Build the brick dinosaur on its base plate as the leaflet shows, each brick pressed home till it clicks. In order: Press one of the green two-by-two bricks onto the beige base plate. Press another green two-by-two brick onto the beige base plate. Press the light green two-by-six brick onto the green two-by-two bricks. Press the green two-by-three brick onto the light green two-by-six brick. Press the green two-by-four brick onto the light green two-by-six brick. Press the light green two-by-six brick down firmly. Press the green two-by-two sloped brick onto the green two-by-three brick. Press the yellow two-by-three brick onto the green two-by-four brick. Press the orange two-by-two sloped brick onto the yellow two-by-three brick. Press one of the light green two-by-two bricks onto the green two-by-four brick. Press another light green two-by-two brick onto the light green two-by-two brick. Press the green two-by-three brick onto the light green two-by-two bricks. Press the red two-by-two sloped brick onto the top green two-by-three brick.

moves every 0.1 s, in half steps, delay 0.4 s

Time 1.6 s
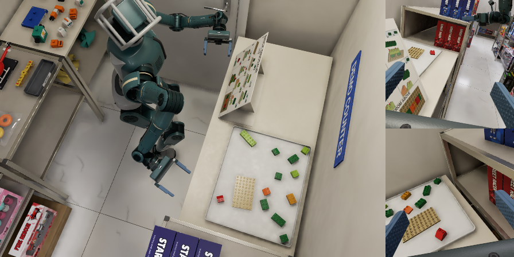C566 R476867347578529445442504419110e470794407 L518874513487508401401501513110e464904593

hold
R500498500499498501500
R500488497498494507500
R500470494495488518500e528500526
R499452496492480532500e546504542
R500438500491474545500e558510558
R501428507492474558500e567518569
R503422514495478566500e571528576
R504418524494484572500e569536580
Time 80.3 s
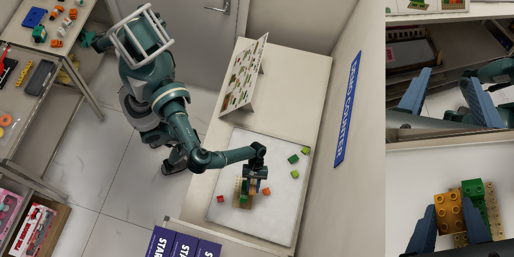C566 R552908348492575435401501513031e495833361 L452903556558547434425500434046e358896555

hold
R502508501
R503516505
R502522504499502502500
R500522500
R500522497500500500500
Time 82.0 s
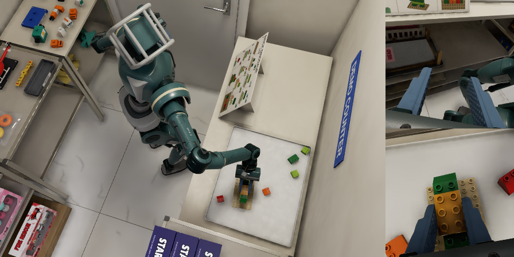C566 R546916349488575435402501518031e495833361 L452903556558547434425500434046e358896555

R502532501506500499500
hold
hold
R502516501504498501500
R500504500502498501500
R500502500
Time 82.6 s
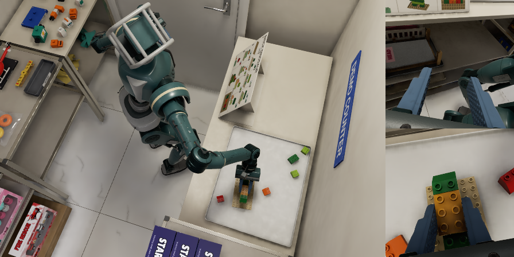C566 R546917349489576436402501519031e495834361 L452903556558547434425500434046e358896555

hold
hold
R501500498500500500515
hold
hold
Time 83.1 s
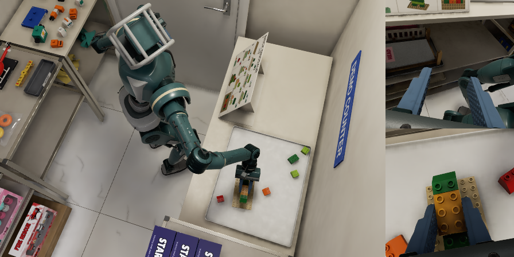C566 R546917349489576436402501518031e495833361 L452903556558547434425500434046e358896555

hold
hold
hold
hold
hold
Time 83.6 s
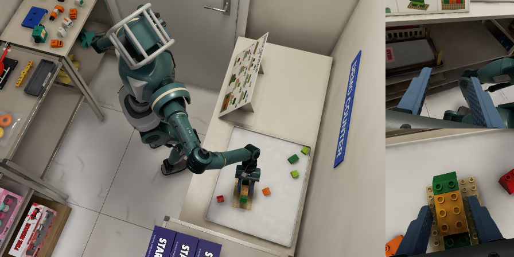C566 R546917349489576436402501518046e495833361 L452903556558547434425500434046e358896555

R504482501500492500500
R507466501502484501500
R516468500504476501500
R524478499506468499500
R527486499506464499500
R527490499506462499500
R527494502504462501500
R527494499504464501500
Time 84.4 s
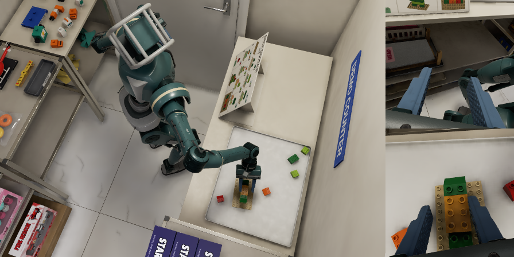C566 R549912349497577436400500505046e492829361 L452903556558547434425500434046e358896555

R526498500504464501500
R526498500504462501500
R526500503506462502500
R524500502506464502500
R522500502506464502500
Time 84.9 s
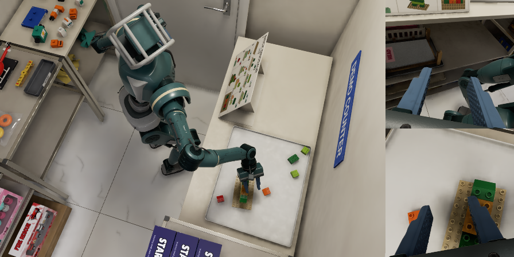C566 R556909349518580442404500471046e488823361 L452903556558547434425500434046e358896555

R522500502503462503500
R522502502503462503500
R522506502505462504500
R522504502505464504500
R520504504503464505500
